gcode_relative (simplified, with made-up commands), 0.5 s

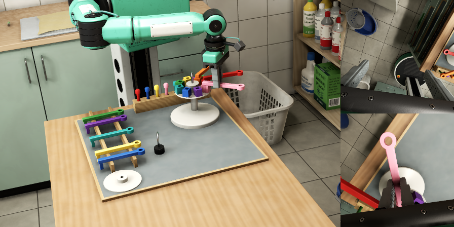R 625 1 1012, 0 1 -100, 61 -79 0, 13. L 568 349 1238, 0 0 -100, 0 -100 0, 110. Base. Camera 2109 -819 1794, -81 35 -46, 44 89 -9

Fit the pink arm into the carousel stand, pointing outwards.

T1 G91 G1 X-1.1 Y0.5 Z0.0 A0.2 B-0.3 C-0.1 S31.0
